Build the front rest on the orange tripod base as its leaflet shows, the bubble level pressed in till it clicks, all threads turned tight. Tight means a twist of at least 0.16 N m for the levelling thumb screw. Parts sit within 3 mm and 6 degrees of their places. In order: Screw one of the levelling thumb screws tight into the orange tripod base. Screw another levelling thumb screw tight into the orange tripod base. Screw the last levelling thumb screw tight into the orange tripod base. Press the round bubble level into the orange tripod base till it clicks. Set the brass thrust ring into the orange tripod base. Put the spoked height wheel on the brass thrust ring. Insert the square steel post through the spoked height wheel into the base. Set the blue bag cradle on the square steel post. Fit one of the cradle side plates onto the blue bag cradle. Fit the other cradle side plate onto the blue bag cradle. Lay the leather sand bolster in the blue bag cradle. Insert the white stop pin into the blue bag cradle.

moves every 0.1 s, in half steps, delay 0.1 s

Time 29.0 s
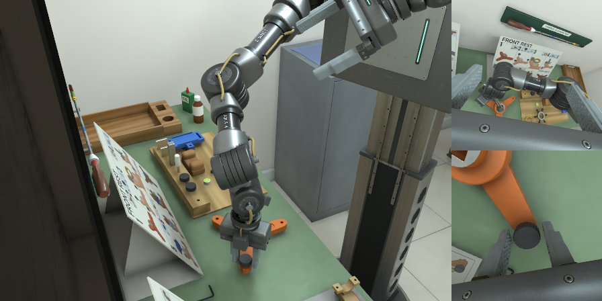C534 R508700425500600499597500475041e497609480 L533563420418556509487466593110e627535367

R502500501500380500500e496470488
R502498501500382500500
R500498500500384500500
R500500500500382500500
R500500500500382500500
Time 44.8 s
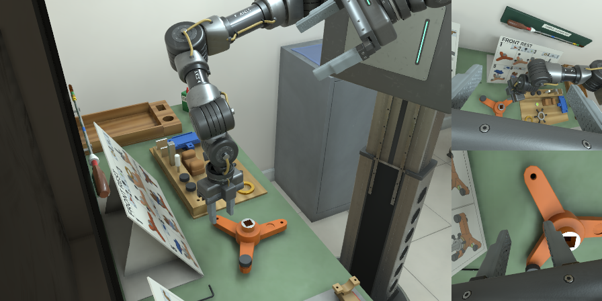C534 R492686454500600499579501562044e473591503 L533563420418556509487466593110e627535367

R448492588502462501500
R450492586500462500500
R450496586501462498500
R450500586501464498500
R451502585500464500500
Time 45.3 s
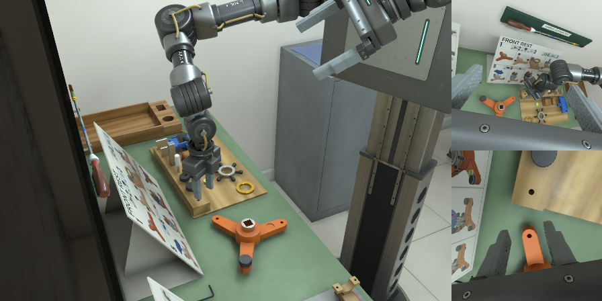C534 R479685476500600500554500584044e465586525 L533563420418556509487466593110e627535367

R454508580500466500500
R460514570502470501500
R472518551502478501500
R484518528500488500500
R495512508500496500500
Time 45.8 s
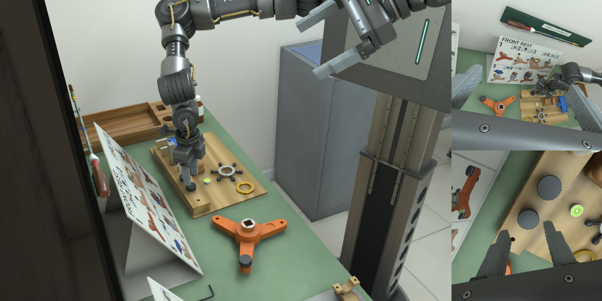C534 R470688494500600500531500595044e463585544 L533563420418556509487466593110e627535367

R499504502
hold
hold
R500500500
R500508500
R501516498
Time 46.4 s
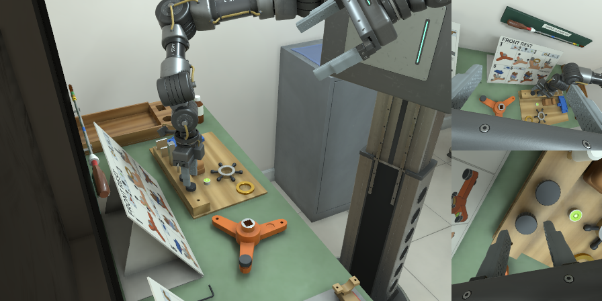C534 R469689494500600500530500595044e463586545 L533563420418556509487466593110e627535367

R501528498
R500538500
R500534500
R500524500
hold
